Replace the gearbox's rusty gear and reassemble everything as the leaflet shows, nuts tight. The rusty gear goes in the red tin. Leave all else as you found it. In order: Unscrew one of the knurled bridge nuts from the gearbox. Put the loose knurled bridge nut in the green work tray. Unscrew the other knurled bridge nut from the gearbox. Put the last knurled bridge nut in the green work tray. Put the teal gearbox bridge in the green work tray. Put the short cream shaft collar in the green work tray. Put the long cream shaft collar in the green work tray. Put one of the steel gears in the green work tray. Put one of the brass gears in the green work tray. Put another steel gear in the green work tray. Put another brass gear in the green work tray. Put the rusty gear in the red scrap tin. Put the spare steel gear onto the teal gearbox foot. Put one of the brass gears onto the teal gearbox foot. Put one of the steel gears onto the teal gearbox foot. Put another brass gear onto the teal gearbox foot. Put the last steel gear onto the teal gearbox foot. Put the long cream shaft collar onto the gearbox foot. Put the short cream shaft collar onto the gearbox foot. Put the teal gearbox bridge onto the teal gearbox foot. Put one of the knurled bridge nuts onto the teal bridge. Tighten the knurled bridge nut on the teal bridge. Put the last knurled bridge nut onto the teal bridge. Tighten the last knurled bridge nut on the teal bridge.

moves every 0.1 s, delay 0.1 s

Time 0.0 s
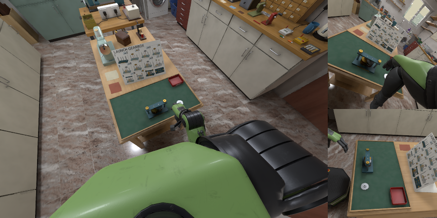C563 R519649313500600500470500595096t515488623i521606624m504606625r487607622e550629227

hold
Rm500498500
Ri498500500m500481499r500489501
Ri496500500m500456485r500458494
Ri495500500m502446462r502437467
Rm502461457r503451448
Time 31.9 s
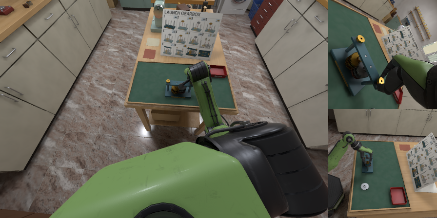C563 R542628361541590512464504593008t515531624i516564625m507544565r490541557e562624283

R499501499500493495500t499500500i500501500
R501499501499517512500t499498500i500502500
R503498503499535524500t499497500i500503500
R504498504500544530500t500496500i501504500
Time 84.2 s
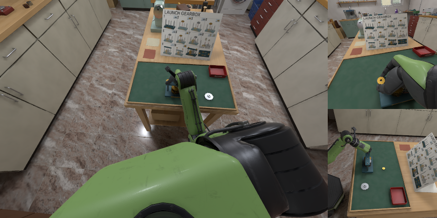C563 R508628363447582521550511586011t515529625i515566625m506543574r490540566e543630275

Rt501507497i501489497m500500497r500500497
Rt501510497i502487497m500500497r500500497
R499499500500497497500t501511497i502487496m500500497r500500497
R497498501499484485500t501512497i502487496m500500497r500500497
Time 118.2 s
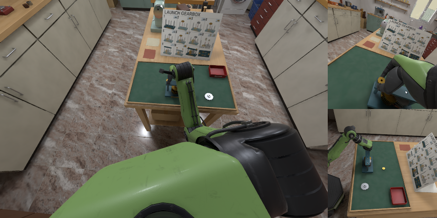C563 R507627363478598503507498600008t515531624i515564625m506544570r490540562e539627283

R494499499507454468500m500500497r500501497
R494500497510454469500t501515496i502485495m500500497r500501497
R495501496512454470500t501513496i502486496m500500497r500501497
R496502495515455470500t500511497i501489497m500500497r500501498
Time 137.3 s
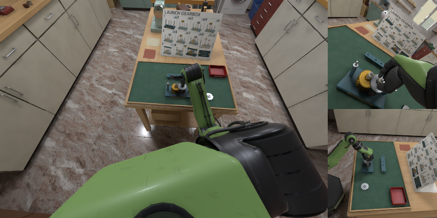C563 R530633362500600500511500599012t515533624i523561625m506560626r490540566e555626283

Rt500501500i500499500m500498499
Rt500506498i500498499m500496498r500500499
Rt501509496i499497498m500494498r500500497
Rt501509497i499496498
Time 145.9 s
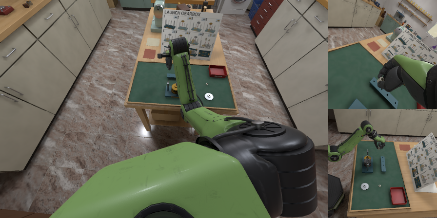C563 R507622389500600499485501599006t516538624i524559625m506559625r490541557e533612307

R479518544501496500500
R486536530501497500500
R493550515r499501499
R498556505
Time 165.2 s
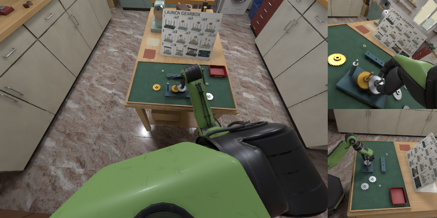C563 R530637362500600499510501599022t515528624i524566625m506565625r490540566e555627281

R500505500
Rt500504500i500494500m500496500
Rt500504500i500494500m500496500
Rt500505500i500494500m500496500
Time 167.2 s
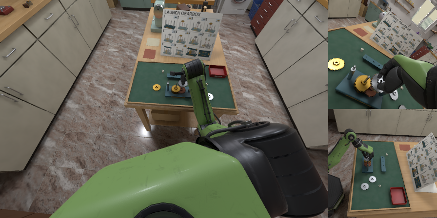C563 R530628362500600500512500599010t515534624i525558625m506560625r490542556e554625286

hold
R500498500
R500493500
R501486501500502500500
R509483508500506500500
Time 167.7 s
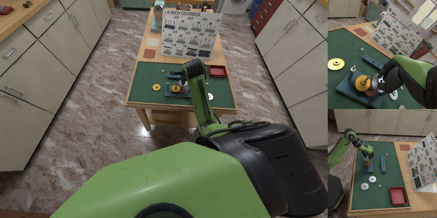C563 R530627362500600500512500599010t515534624i525558625m506560625r490544555e554625287

R520484517500511500500
R534491529500517500500
R545497538500522500500
R551500542500522500500
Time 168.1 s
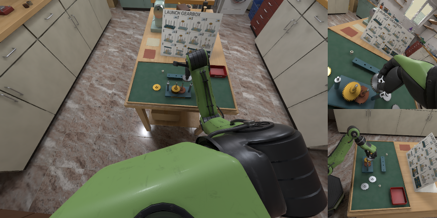C563 R537621369500600500528500596010t515534624i525558625m506560625r490544555e558619295

R551502542501520500500
R542515535501514500500
R532531525501508500500
R518548513501501500500
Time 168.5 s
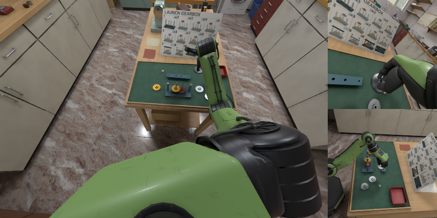C563 R557624386500600500553500585010t515534624i525558625m506560625r490544555e566611304

R507557504501496499500
R501551499500494500500
R500537498500495500500
R499523499501497500500
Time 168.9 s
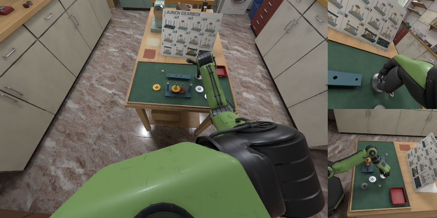C563 R561645390500600499551501586010t515534624i525558625m506560625r490544555e567614299

R499514499501498500500t502511497i498494499m500494498
R500506499t501504499i499498499m500498499
R500502499t500499500i500501500m500501500
Rt500498500i500502500m500502500
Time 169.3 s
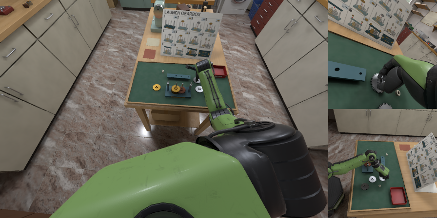C563 R561652390500600500548500587011t515533624i524559626m506560626r490544555e567616296

Rt500497500i500503500m500503500
Rt500496500i500504500m500504500
Ri500505500m500504500r500498504
Rr500497506
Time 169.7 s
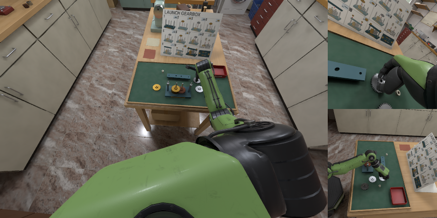C563 R561652390500600500548500587018t515529625i524562626m506563625r490544555e567616296

R500499500r500498507
R500493500500501500500r500499506
R500485500500502500500
R499474500500503500500r500500502
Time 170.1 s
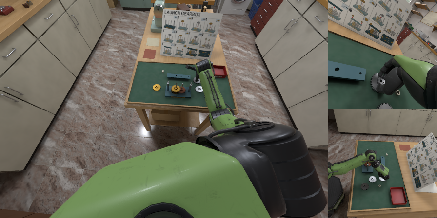C563 R561651390500600500549500587023t515528625i524566626m506566626r490541563e567616296

R499464500500504500500r500500501
R499452500500505500500
R495447497
R479457487499497500500
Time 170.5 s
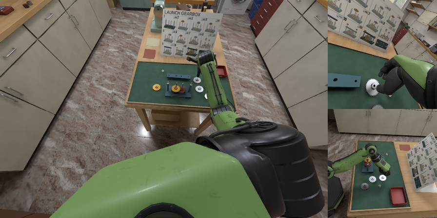C563 R561636390500600501554500584023t515528625i524566626m506566626r490540565e567613301

R461473475499488500500
R448488466499480500500
R442497462500476500500
R439501462500473500500
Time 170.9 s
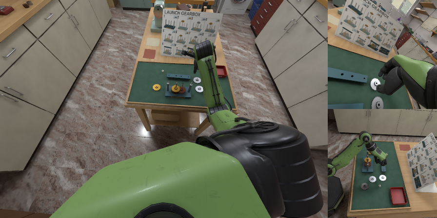C563 R547623380500600500541499591024t515528625i524566626m506566626r490540566e562615300

R441501464499472500500
R451501470499476500500
R464501478499483501500
R479501488499491501500
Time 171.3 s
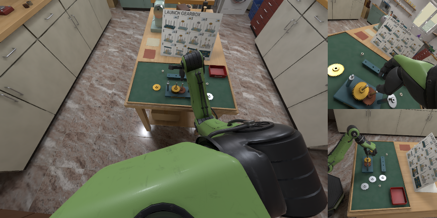C563 R525623365501600501505499600024t515528625i524566626m506566626r490540566e549623291

hold
R498501500500499500500
hold
hold
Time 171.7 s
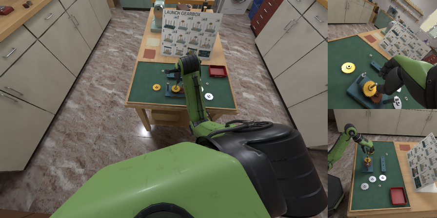C563 R520623362500600500497500600024t515528625i524566626m506566626r490540566e545624289

R499500500
hold
hold
R500516500
R500532500500499500500
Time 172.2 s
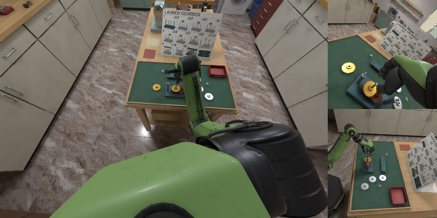C563 R520624362500600500497500600024t515528625i524566626m506566626r490540566e545624289

R500542499500498500500
R500541500500498500500
R500530500
R500516500t500505500i499493500m500495500
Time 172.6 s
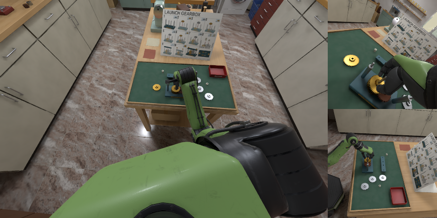C563 R520640362500600500494500600024t515528625i524566626m506566626r490540566e547628281

Rt500506500m500494500
Ri500492499m500494500
Ri500492499m500494500
Rt500503499i500497499m500498499
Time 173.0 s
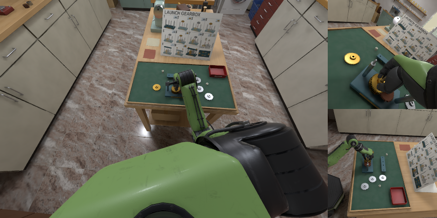C563 R520642363500600500494500600013t515532625i524559626m506561626r490540566e548629279

Rt501509497i499496498m500496497r500500499
Rt502515495i498494497m499494496r500500497
R500501499t502515495i498493497
Ri498492498r500500497
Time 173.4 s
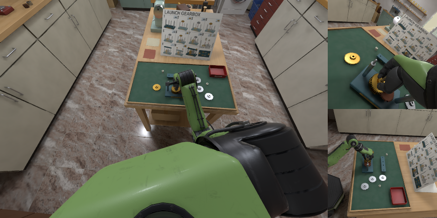C563 R520642362500600500494500600011t515533624i524559625m506560625r490540564e548629278

Rr500500497
Ri498492497
Rr500500497
R500498500
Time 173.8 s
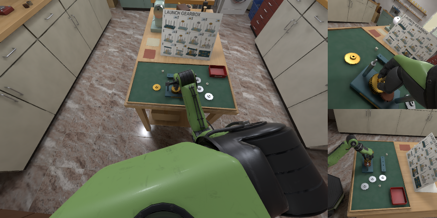C563 R520642362500600500494500600011t515534624i524559626m506560625r490540560e548629278

R500493500r500501497
R500486500
R500480500500501500500
R500476500t501513496r500501499
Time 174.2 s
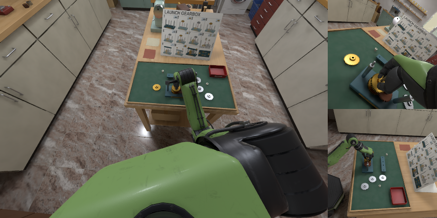C563 R520639362500600500495500600011t515534624i524559625m506560625r490541557e547628279

R500476500500501500500
R500477500
R500481500500501500500
R500488500
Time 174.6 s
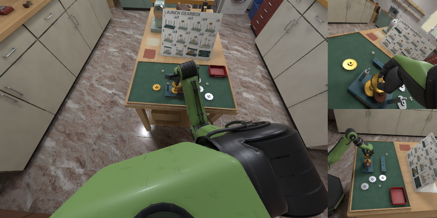C563 R520630362500600500496500600011t515534624i524559625m506560625r490542556e546626285

hold
hold
hold
R500493499
R498486501
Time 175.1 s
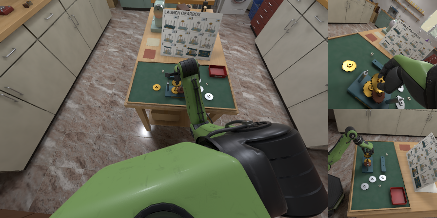C563 R520628362500600500496500600011t515534624i524559625m506560625r490542556e546626286

R490482509500497500500
R480484519500493500500
R467491532500488500500
R457497542500485500500
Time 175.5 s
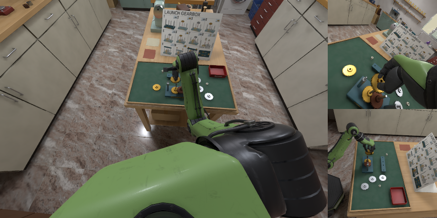C563 R516622366500600500492500600011t515534624i524559625m506560625r490542556e541623293

R452500547500485500500
R453503546501487500500
R460515538501490500500
R469530528501493501500
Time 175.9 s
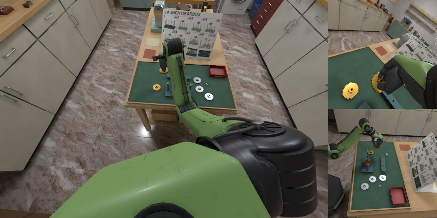C563 R497622384500600499472501596011t515534624i524559625m506560625r490542556e526613304

R483547515
R494557505
R500552499501500500500t500513496i499491497r500501500
R501538499
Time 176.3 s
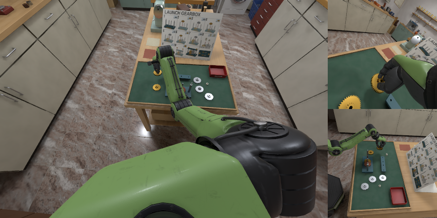C563 R489639392500600499466501594011t515534624i524559625m506560625r490542556e523612305

R501524499
R500515499t501510497i498494498m500495498
R500506500t501503499i499498499m500498499
Rt501499500i500501500m500501500
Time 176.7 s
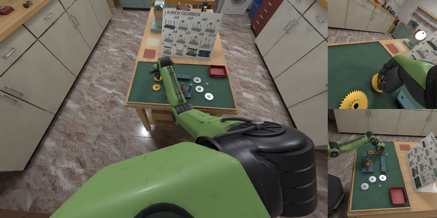C563 R489651392500600500465500594011t514533624i524558625m506560625r490543556e523614302

Rt500498500i500502500m500502500
Rt500498500i500504500m500503500
Rt500497500i500504500m500504500
Ri500504500m500503500
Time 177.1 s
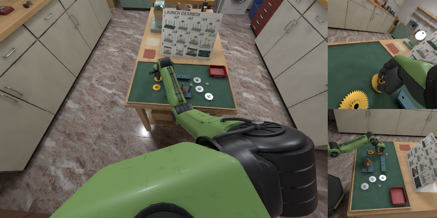C563 R489652392500600500465500594017t514530624i524562625m506563625r490543556e523614302

R500499499i500503500r500498504
R500494499t501499500r500497506
R500486500r500497507
R500473501r500499505
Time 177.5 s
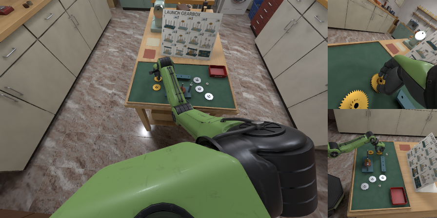C563 R489650392500600500465500594022t515528624i524565625m506565625r490541561e523614302

R500463500m501501500r500500504
R500452499
R504446496500501500500
R520456484500505500500
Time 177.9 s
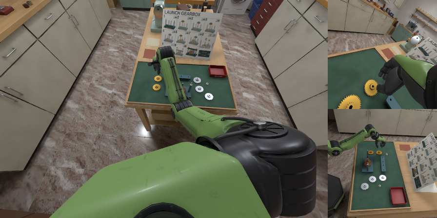C563 R489633392500600501466499594023t515528624i524565625m507566625r490540566e522612305

R538474471499510500500
R552490461499515500500
R557497457499518500500
R558501456499520500500
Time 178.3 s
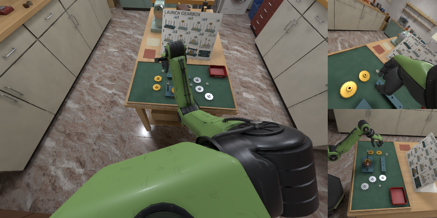C563 R506623379499600501481499598023t515528624i524565625m507566625r490540566e530616302

R555501458499521499500
R546502465499518499500
R533501475499514499500
R518501487499508499500
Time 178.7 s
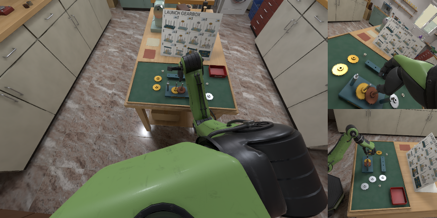C563 R526623364500600501508499600023t515528624i524565625m507566625r490540566e549623291

hold
hold
hold
R501500500
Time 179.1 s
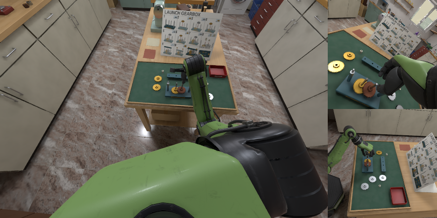C563 R530623362500600500513500599023t515528624i524565625m507566625r490540566e553623289

hold
hold
hold
R500511500
R501522500
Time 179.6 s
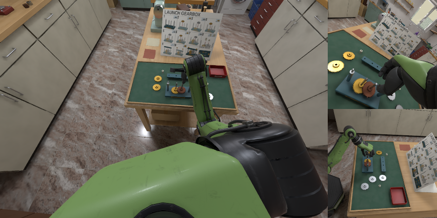C563 R530623362500600500513500599023t515528624i524565625m507566625r490540566e554623289

R501531500500499500500
R500535500500498500500
R499535499500497500500
R500531499
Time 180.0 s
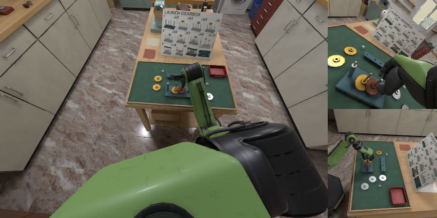C563 R530635362500600500511500599023t515528624i524565625m507566625r490540566e555626282

R500522500501498500500
R500512500t500504500i499496500m500496500
R499505500i499495500
Rt500504500i500495500m500495500
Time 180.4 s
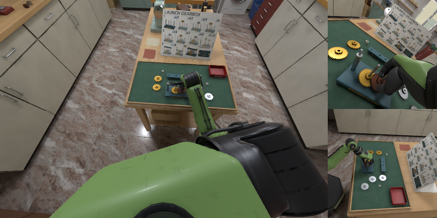C563 R530645362500600500508500600021t515529624i524565625m507565625r490540566e556628277

Rt500504500i500495500m500495500
Rt500504500i500500499m500495500
Rt500502499i500498499m500499499
Rt501507498i499496499m499498499r500500499
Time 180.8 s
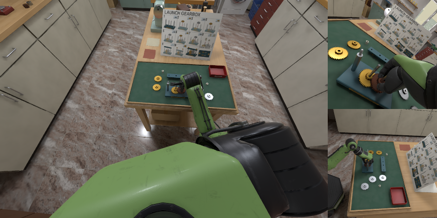C563 R530645362500600500508500600014t515532625i524561626m507560626r490540566e556628277

Rt501512496i499493498m499495497r500500497
Rt501514496i499492498
Rm500494498r500500497
Rr500500497
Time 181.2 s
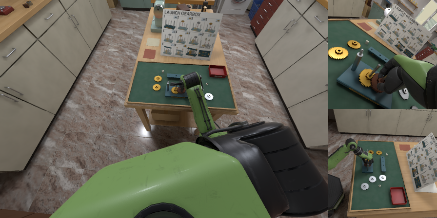C563 R530645362500600500508500600011t515533624i524560625m506559625r490540564e556628277

R500500500i498493498r500500497
R500497500r500500497
R500493500500501500500
R500485500i498492497r500501497
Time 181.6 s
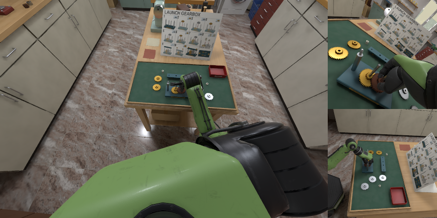C563 R530644362500600500508500600011t515534624i524560626m506559625r490540560e556628277

R500477500500502500500
R500473500
R500473500500502500500r500501499
R500475500500502500500
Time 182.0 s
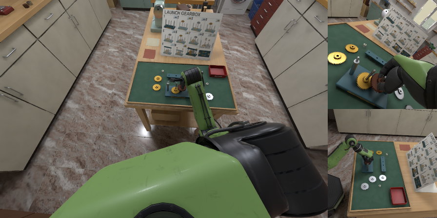C563 R530636362500600500511500599011t515534624i524560625m506559625r490541557e556627281

R500478500
R500487499499501500500r500501499
R500495500
R500499500
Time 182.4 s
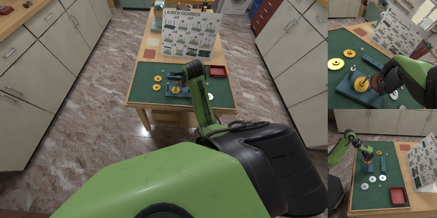C563 R530628362500600500513500599011t515534624i524560625m506559625r490542556e555625286

hold
R500497499
R500490500
R502481501500502500500
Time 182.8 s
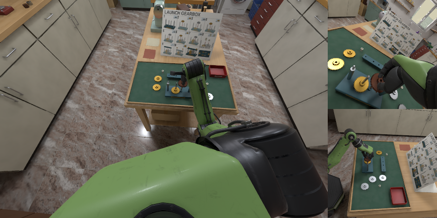C563 R530628362500600500513500599011t515534624i524560625m506559625r490543555e554625286

R512479507500508500500
R525482516500514500500
R541490527500521500500
R553497535500526500500
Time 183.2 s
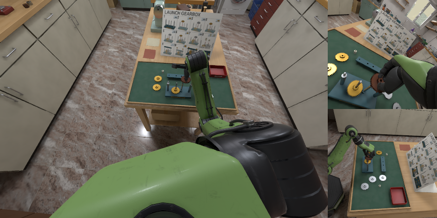C563 R535620365500600500524500597011t515534624i524560625m506559625r490543555e557621293

R560500539500527500500
R562500539501526500500
R562499539501523499500
R562499538501519499500
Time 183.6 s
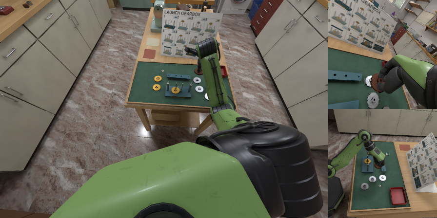C563 R558620381500600499558501581011t515534624i524560625m506559625r490543555e568611303

R562499539501515499500
R562500538501511499500
R561501538501506499500
R557506535
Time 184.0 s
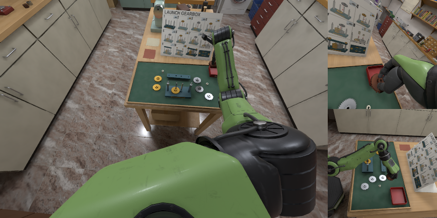C563 R583620398500600499575501566011t515534624i524560625m506559625r490543555e573598313

R541526525501498499500
R523545514501496499500
R509548505501495499500
R502537501501496499500
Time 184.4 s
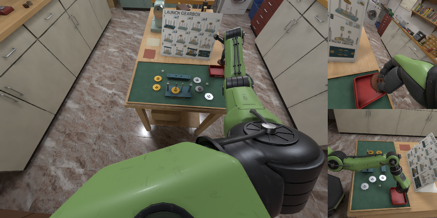C563 R601630409499600499575501566011t515534624i524560625m506559625r490543555e573589319

R499521499
hold
R499500500
hold
